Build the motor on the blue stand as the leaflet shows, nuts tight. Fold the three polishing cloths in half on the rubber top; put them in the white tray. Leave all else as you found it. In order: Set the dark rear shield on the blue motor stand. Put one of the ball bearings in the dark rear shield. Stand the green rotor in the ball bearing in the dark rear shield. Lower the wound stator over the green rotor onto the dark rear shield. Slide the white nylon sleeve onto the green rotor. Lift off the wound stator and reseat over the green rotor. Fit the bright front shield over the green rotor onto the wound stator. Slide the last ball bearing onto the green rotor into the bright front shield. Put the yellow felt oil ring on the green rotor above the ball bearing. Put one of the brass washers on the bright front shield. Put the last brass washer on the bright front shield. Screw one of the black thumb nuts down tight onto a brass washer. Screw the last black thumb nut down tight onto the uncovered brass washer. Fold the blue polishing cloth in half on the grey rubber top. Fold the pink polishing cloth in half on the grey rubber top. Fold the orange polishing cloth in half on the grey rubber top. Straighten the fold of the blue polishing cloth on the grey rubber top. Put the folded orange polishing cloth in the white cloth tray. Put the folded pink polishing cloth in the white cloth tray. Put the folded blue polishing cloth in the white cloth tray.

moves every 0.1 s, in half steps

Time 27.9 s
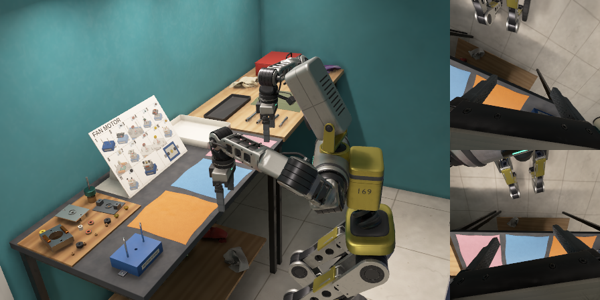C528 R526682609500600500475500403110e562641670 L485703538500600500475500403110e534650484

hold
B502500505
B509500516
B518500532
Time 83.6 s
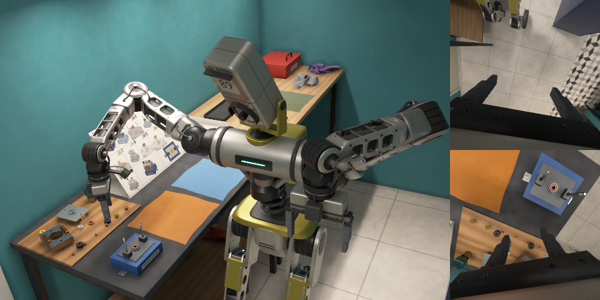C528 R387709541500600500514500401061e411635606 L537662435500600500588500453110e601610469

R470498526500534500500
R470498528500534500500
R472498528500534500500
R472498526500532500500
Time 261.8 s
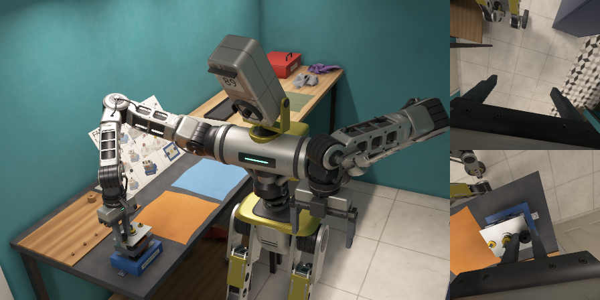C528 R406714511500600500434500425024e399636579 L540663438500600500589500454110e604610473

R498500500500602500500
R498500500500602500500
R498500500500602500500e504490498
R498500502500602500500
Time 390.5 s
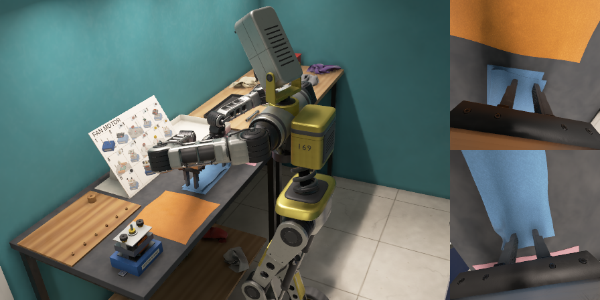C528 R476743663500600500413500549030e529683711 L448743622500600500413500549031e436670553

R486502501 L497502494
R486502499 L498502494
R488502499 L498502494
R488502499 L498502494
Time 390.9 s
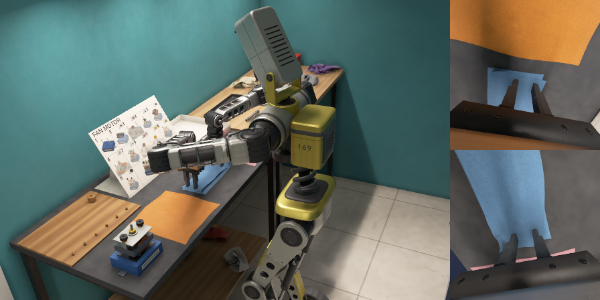C528 R473743663500600500413500549030e527683710 L448743621500600500413499550028e436670552

R488502501 L497502494
R486502501 L497502494498500500503
R486502499 L497502494
R488502499 L497502494500500500497
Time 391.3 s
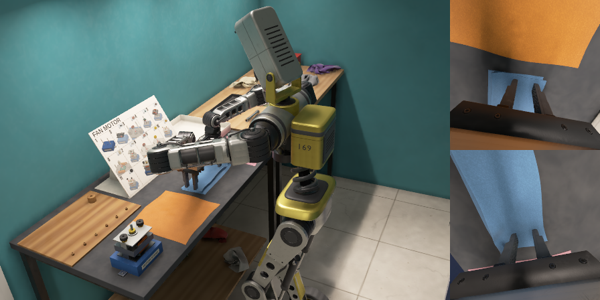C528 R471743663500600501413500549030e526683709 L447743620500600500413500550031e436670551

R490502499 L498502494
R492502499
hold
hold
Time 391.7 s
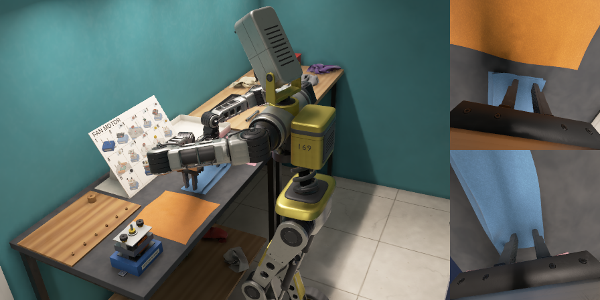C528 R469743663500600501413500549030e525683708 L447743619500600500413499550028e436670550

hold
R500490500 L498490498500500498503
R500476500 L500476498
R500458500 L500458502
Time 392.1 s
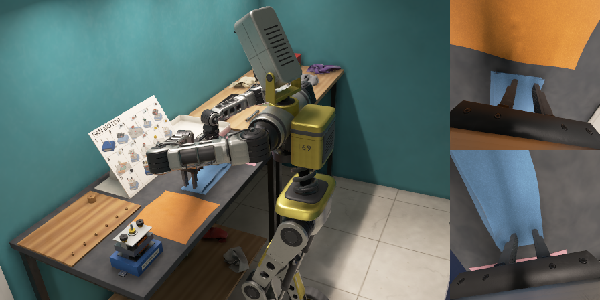C528 R469739663500600500413500549030e525682709 L447739619500600500413500550031e436669549

R506448504 L505448506
R527450518 L524450520
R547460534500500500504 L547460536500500500504
R562480547 L563478545
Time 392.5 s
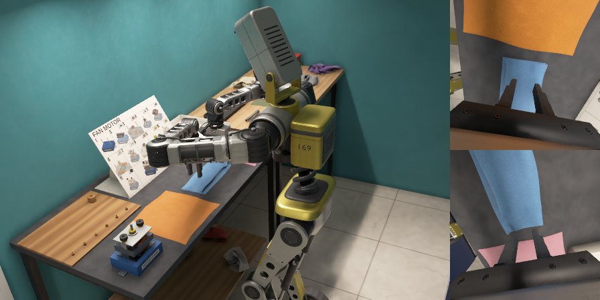C528 R476729668499600501413499549034e530677713 L454729624500600500413500550035e435665553

R570496552500500500507 L570494552e508494573
R574502552 L572502554500500502500
R574502552 L572502554500500502505
R574502552 L572502554
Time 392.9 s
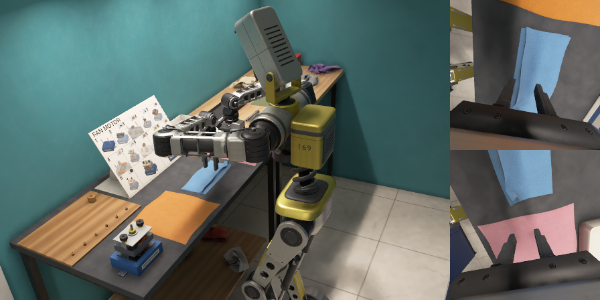C528 R491730678499600501413499549037e549674720 L468729635499600500413499549040e438664570

R574502552500500500505 L572502554500500500503
R574502552 L572502554
R572502552500500498503 L572502552
R572502554 L572502552502500500500
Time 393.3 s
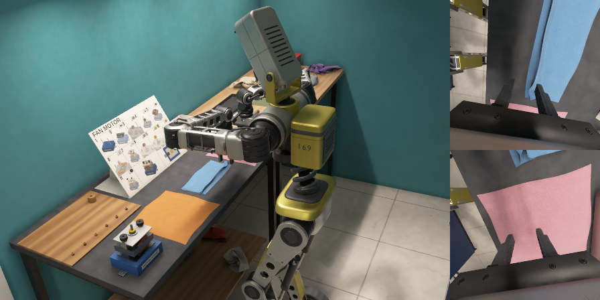C528 R509730691499600500413499549045e571670721 L486730648499600500413499549043e445666586

R572502554500500500500 L572502552502500500505
R570502550 L570502552e547498564
R567502546500502500504 L564502549e549500558
R561502543 L557504543e546506548
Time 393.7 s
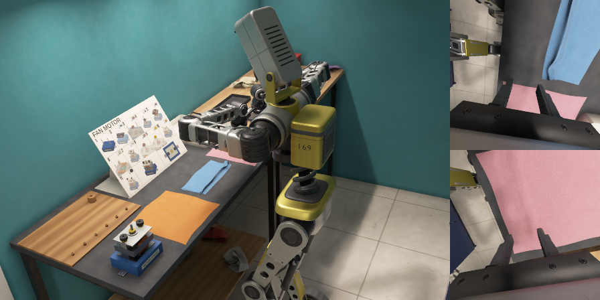C528 R522730700499600500413499549049e592662716 L499730658499600500413499549048e456667601

R555508539 L553508538e545508542
R546520530 L544518530
R534528523 L534528523502500500503
R523534514 L521534514
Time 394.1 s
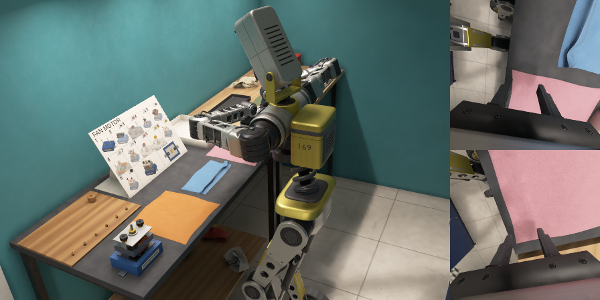C528 R533735707499600500413499550049e601658711 L509735665499600501413499549051e464670608

R513534507 L513534507
R508530505 L508530505
R506524502 L506524502
R504516502 L504516500
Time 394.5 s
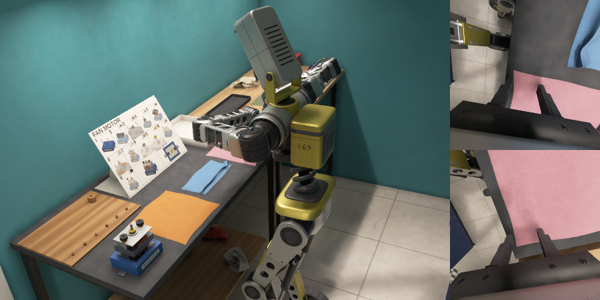C528 R535741708499600500413499550049e601658711 L511741665499600501413499549051e467673609

R502510500 L502510500
hold
hold
L500500500
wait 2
R500504500 L500504500
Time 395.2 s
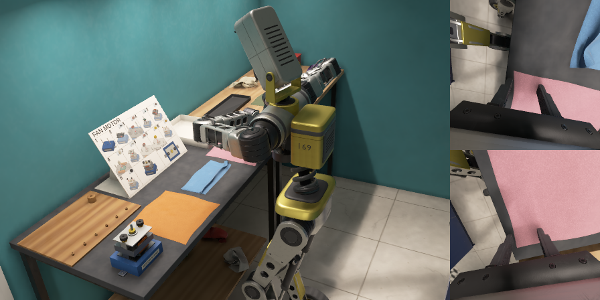C528 R535742708499600500413499550049e601658711 L511742665499600501413499549051e467674609

R500508500 L500506500
R502508500 L500508500
R500506500 L500506500
L500504500500500500497
